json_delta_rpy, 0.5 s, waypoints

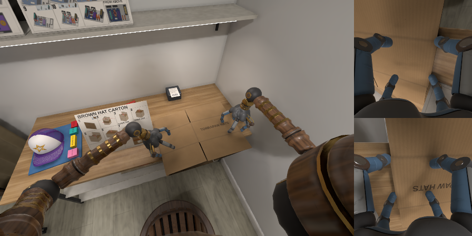R 607 -509 68, -2 16 -99, 62 78 11, 122, tips 0 -78 179, 64 0 178, 0 64 178, -76 -4 179. L 554 -11 46, 6 -51 -86, -77 52 -36, 131, tips 0 77 179, 74 0 179, 0 -74 179, -76 2 179. Base. Camera 109 -16 875, 61 -11 -78, -18 -98 0

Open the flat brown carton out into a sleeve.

{"right": {"position": {"x": -0.3, "y": 7.5, "z": 16.0}, "rotation": {"roll": 0.9, "pitch": 0.3, "yaw": 0.1}, "grip": 0.65, "thumb": {"thumb_x": 0.0, "thumb_y": 2.1, "thumb_z": 0.0}, "index": {"index_x": 8.3, "index_y": 0.0, "index_z": 0.3}, "middle": {"middle_x": 0.0, "middle_y": 7.4, "middle_z": 0.3}, "ring": {"ring_x": 2.5, "ring_y": 4.7, "ring_z": 0.0}}, "left": {"position": {"x": -1.0, "y": -6.4, "z": -3.0}, "rotation": {"roll": -4.6, "pitch": -0.4, "yaw": 0.0}, "grip": 0.58, "thumb": {"thumb_x": 0.0, "thumb_y": -7.9, "thumb_z": -0.8}, "index": {"index_x": -11.4, "index_y": 0.0, "index_z": -1.0}, "middle": {"middle_x": 0.0, "middle_y": 11.4, "middle_z": -1.0}, "ring": {"ring_x": 12.2, "ring_y": -2.1, "ring_z": -1.1}}}
